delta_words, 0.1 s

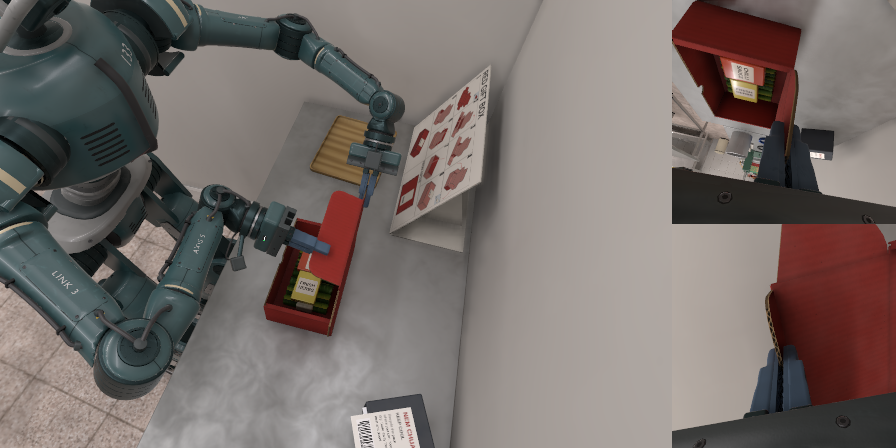R 7 673 410, 93 29 -24, -28 96 7, 2. L 98 738 578, -19 74 -65, 97 3 -25, 2. Base. Camera 1658, 4 82 57, 100 -5 0

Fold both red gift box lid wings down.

R left 2 down 9 away 1 tipnear 3 tipright 10 open 40 L left 1 tipaway 0 close 1 B500500500
